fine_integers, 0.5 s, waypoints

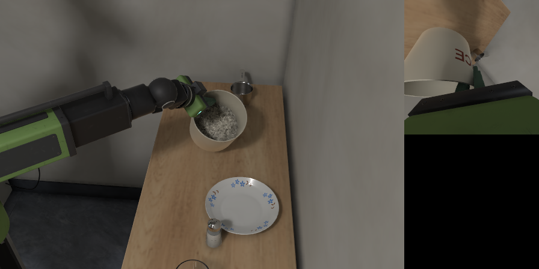R 73 831 971, -24 78 -58, -90 4 43, 12. Camera 838 173 1719, -58 48 -66, 64 77 0
7333,83114,97054,-15455,20051,12292,1185

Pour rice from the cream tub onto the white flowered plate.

16599,81536,101615,-11107,21930,15818,49
